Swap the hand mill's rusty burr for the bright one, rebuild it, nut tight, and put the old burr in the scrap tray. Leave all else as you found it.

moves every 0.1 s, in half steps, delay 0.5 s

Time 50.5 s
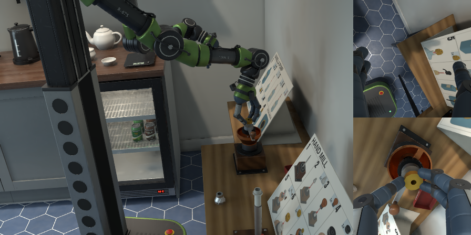C527 R554691613510599505587489548018t500482644i512517646m488518646e485604596 L541684756541591510578470446126t500575645i512426647m488426647e451629692

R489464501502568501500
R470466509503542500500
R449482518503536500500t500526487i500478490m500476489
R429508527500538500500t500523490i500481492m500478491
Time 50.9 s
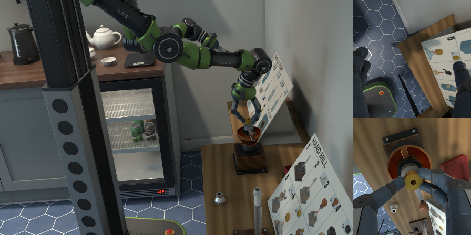C527 R554691613511599496595488471018t500482644i512517646m488518646e485604593 L541684756541591510578470446126t500575645i512426647m488426647e451629692

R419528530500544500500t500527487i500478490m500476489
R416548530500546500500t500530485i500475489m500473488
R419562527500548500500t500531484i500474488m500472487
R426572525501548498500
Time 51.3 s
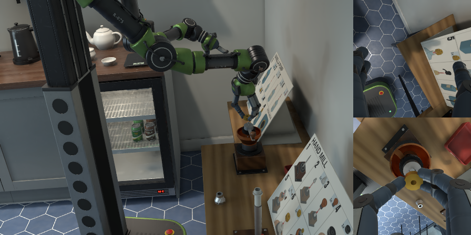C527 R552687614508599493576489436018t500482644i512517646m488518646e479610589 L541684755541591510578470446126t500575645i512426647m488426647e451629692

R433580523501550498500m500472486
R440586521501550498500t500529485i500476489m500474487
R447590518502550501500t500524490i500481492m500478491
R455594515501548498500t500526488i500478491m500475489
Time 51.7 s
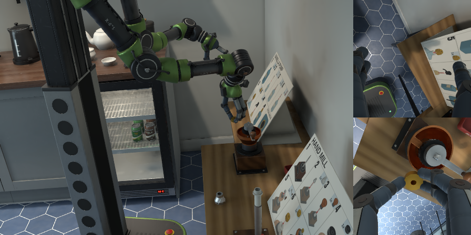C527 R541690618507599491562489422018t500482644i512517646m488518646e466618589 L541684756541591510578470446126t500575645i512426647m488426647e451629692

R462598513501548498500t500530485i500476489m500473487
R470602509501548498500t500531483i500474488m500472486
R477602507501548498500
R483594505501544498500
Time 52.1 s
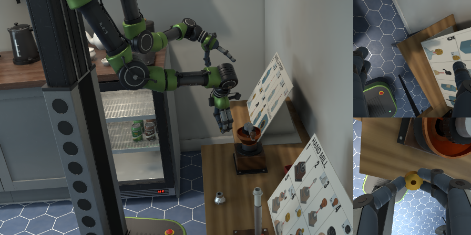C527 R530704622504599490535489407018t500482644i512517646m488518646e455623588 L541684756541591510578470446126t500575645i512426647m488426647e451629692

R489582501501538498500t500531484
R494554498500526500500
hold
R497510497
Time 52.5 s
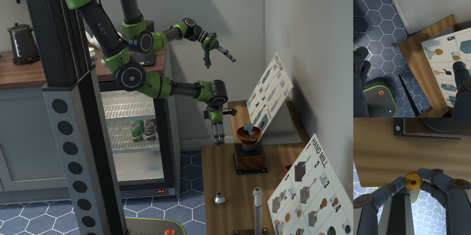C527 R524718624501599489513489401018t500482644i512517646m488518646e452624588 L541684756541591510578470446126t500575645i512426647m488426647e451629692

R496502499501502498500t500526488i500478490m500475488
Rt500521492i500482493m500479491
R498498499
Rt500522491
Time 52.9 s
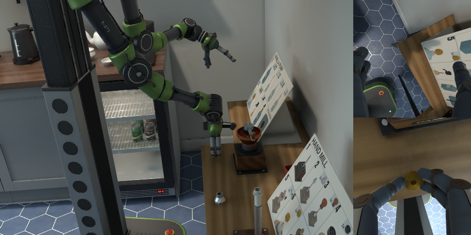C527 R522732625499599490491489401018t500482644i512517646m488518646e457622590 L541684756541591510578470446126t500575645i512426647m488426647e451629692

R500506500
R500514500
R500518500
R498518499
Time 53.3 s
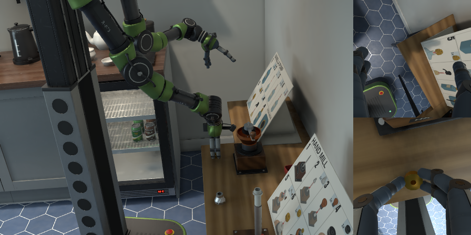C527 R522734625499599490488490401019t500481644i512517646m488518646e458622591 L541684756541591510578470446126t500575645i512426647m488426647e451629692

R498512499
hold
Rt500524489i500481492m500478490
Rt500527487i500478490m500475488
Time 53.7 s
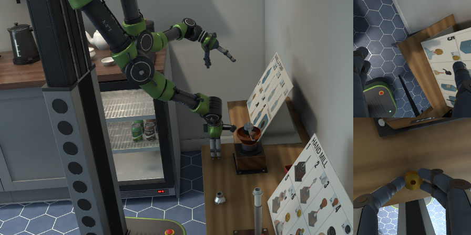C527 R522735625499599490488490401019t500481644i512517646m488518646e459621591 L541684756541591510578470446126t500575645i512426647m488426647e451629692

Rt500530485i500476489m500473487
Rt500531484i500474488m500471486
Rt500524489i500480492m500478490
Rt500508497i500493497m500492497
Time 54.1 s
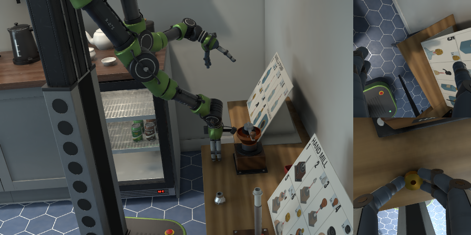C527 R523737625499599490488490401019t500481644i512517646m488518646e463619592 L541684756541591510578470446126t500575645i512426647m488426647e451629692

R497500497t500499500i500501500m500501500
R497498497t500497500i500502500m500502500
R497494497t500496500i500502500m500502500
R497474497500504500500t500496501i500503500m500503500
R498448499500508500500t500486501i500514500m500513500
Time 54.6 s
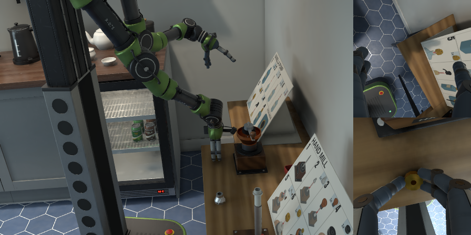C527 R523737625499599490488490401018t500482644i512517646m488518646e463619592 L541684756541591510578470446126t500575645i512426647m488426647e451629692

R504422495500522500500t500488501
R512404492501534498500
R524396486503544500500t500496500m500504500
R535396482504548498500
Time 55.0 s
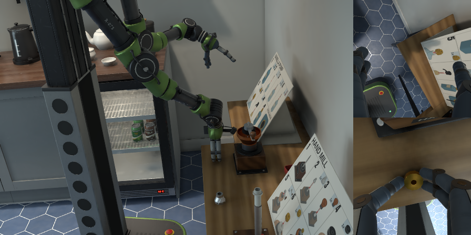C527 R523737625499599490488490401024t500479644i512520646m488521647e463619592 L541684756541591510578470446126t500575645i512426647m488426647e451629692

R546398481504550498500
R552402477504552498500
R557406477504552498500
R561410475503552497500
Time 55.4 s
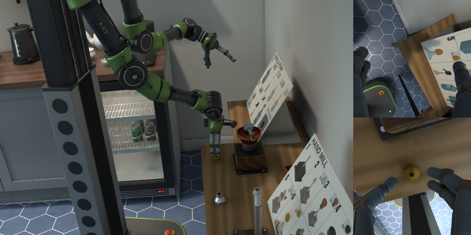C527 R524727625498600490479490403048t500467645i512532646m488533647e452624588 L541684756541591510578470446126t500575645i512426647m488426647e451629692

R565412473503550497500
R569416471503550497500
R574420469503550497500
R576428469503550497500
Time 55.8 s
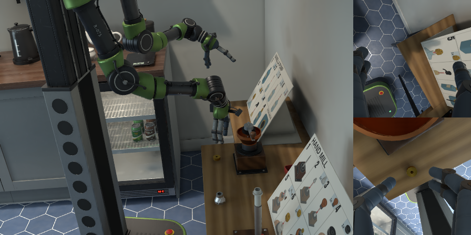C527 R529713623497600493457492410051t500466645i512534646m488534647e446626585 L541684756541591510578470446126t500575645i512426647m488426647e451629692

R569450471501544498500
R559470475501536498500
R537488483500524497500
hold
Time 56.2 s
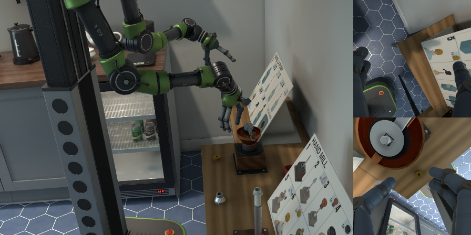C527 R540697618496600496431495427051t500465645i512534646m488534647e448625585 L541684756541591510578470446126t500575645i512426647m488426647e451629692

hold
hold
R498498499
hold
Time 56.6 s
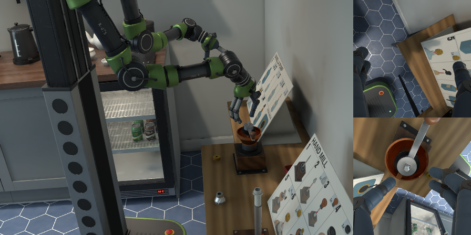C527 R552688614496600498415496447051t500465645i512534646m488534647e455623586 L541684756541591510578470446126t500575645i512426647m488426647e451629692

hold
hold
R498500499
hold
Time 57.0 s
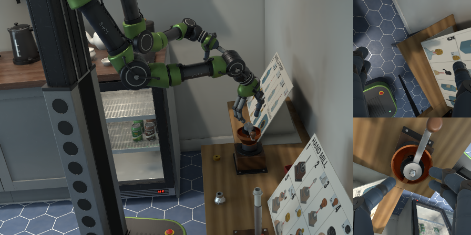C527 R555688613497600498413497452051t500465645i512534646m488534647e457622586 L541684756541591510578470446126t500575645i512426647m488426647e451629692

hold
R497500497
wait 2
R497522497507500501500t500504500i500495500m500495500
R498542496514500501500
R498550496514500501500t500504500m500495500
R498544496t500504500i500495500m500495500
R497530497506500499500t500504500i500495500m500495500
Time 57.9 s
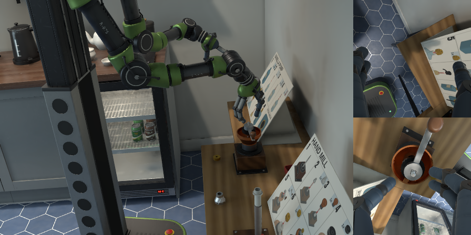C527 R555688613497600498413497452051t500465645i512534646m488534647e457622586 L541684756541591510578470446126t500575645i512426647m488426647e451629692

Rt500504500i500495500m500495500
Rt500504500i500495500m500495500
Rt500504500i500495500m500495500
Rt500504500i500495500m500499500
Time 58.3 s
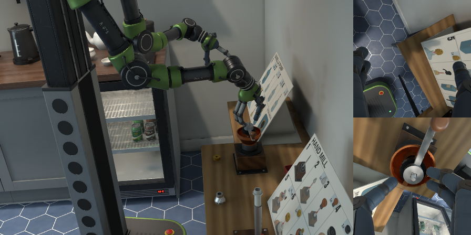C527 R555693613497600503413498451044t500469645i512530646m488530647e458622585 L541684756541591510578470446126t500575645i512426647m488426647e451629692

Rt500504500i500500501
Rt500499500i500499500m500498499
Rt500510497i500490497m500489497
Rt500522491i500481493m500480493
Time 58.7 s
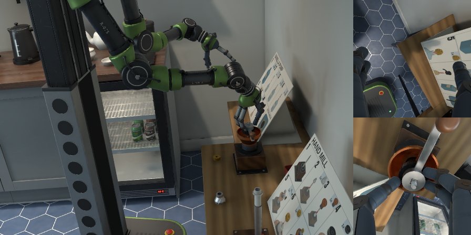C527 R555697613497600505413500451034t500473645i512524646m488524647e458622585 L541684756541591510578470446126t500575645i512426647m488426647e451629692

Rt500525489i500479492m500478492
R498498499498500499500t500520492i500483494m500482494
R497496500493500499500t500519493
R497490500486500499500
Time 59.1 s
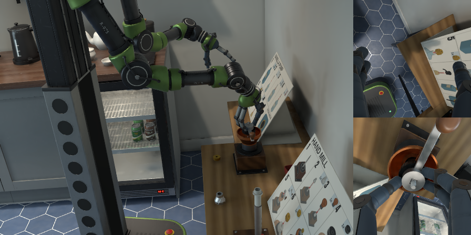C527 R555697613497600505413500451030t500476645i512523647m488524647e458622585 L541684756541591510578470446126t500575645i512426647m488426647e451629692

R497470500
R497450500490500500500
R490440497
R477444494
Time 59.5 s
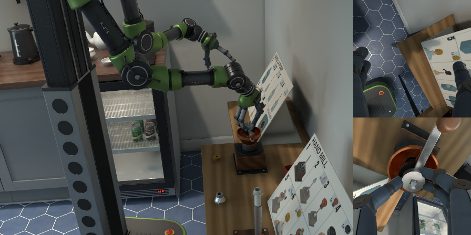C527 R555697613497600505413500451025t500479644i512521646m488522646e458622585 L541684756541591510578470446126t500575645i512426647m488426647e451629692

R451468491t500521491i500481493m500480493
R424498485t500524489i500478491m500478491
R404536482t500527487i500476490m500475490
R395564480
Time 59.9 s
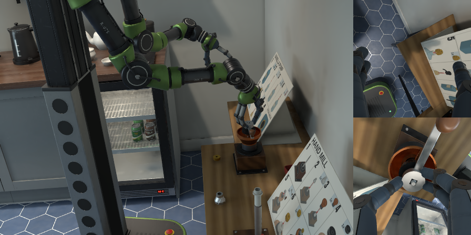C527 R555693613497600499413497451026t500478644i512521646m488522646e457622586 L541684756541591510578470446126t500575645i512426647m488426647e451629692

R397588481
R406602483t500526488
R417616485
R432624486
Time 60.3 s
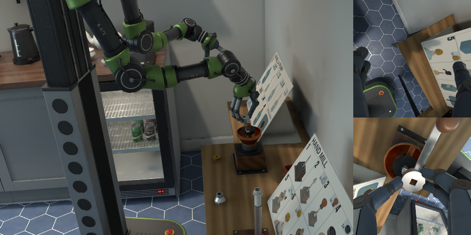C527 R551687612497600498413497452025t500479644i512521646m488522646e451625585 L541684756541591510578470446126t500575645i512426647m488426647e451629692

R445630489
R459632490
R471626495
R483612496
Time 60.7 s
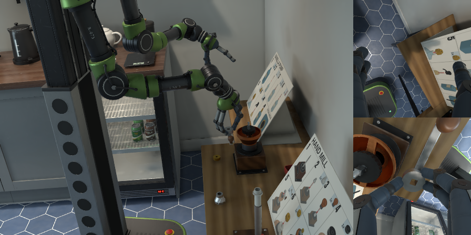C527 R533700609497600498413497451025t500479644i512521646m488522646e437628582 L541684756541591510578470446126t500575645i512426647m488426647e451629692

R490586497
R495560496
R497534497
hold
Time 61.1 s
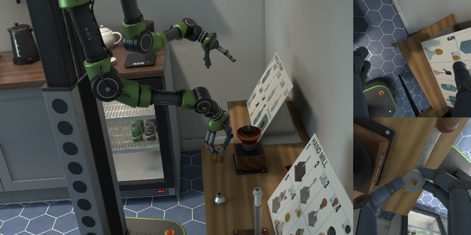C527 R525717607497600498413496451025t500479644i512521646m488521646e434628581 L541684756541591510578470446126t500575645i512426647m488426647e451629692

hold
hold
hold
hold
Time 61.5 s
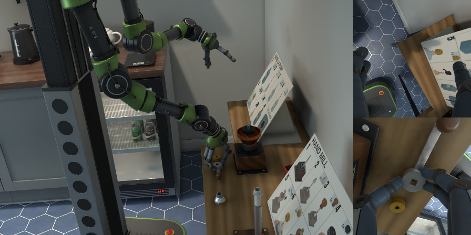C527 R522736607497600498413496451025t500479644i512521646m488521646e442627583 L541684756541591510578470446126t500575645i512426647m488426647e451629692

Rt500513495i500487496m500487496
R497502497t500499500i500499500m500499500
Rt500498500i500501500m500501500
R496498499t500498500i500503500m500503500
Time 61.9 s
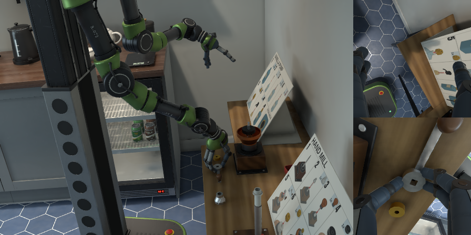C527 R522737607497600498413497452025t500479644i512521646m488522646e443627583 L540684756541590510578470446126t500575645i512426647m488426647e451629692

R497478500500496500500t500497500i500504500m500504500
R497454500500492500500t500491501i500510500m500509500
R503428500501480498500t500481501i500517500m500517500
R504412498501468498500t500484501m500514500
R512404502501458498500t500490501
R519404502501454498500
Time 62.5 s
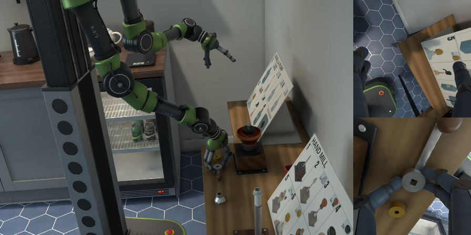C527 R522737607497600498413496451030t500477644i512524646m488524646e443627583 L541684756541591510578470446126t500575645i512426647m488426647e451629692

R527406504503452500500
R535408505503452500500t500499500
R543410507503450500500
R548412508501450498500
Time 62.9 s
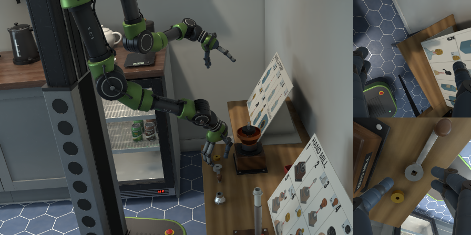C527 R523727607498600498419497442061t500460645i512539647m488539647e437628581 L541684756541591510578470446126t500575645i512426647m488426647e451629692

R554416510501450498500
R556420510500452500500
R562424512502452501500
R568428511502452501500
